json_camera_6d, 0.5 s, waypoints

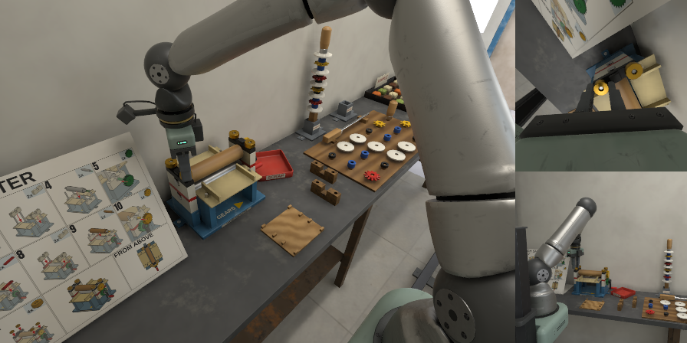R -156 -2 629, -3 78 62, -33 -59 74, 25. Base. Camera 569, 2 -78 -62
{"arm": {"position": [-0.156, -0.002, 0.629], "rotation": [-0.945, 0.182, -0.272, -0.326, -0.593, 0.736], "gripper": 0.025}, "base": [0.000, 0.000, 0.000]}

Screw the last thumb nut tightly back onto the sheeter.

{"arm": {"position": [-0.155, 0.000, 0.629], "rotation": [-0.723, -0.444, 0.529, 0.690, -0.437, 0.577], "gripper": 0.000}, "base": [0.000, 0.000, 0.000]}
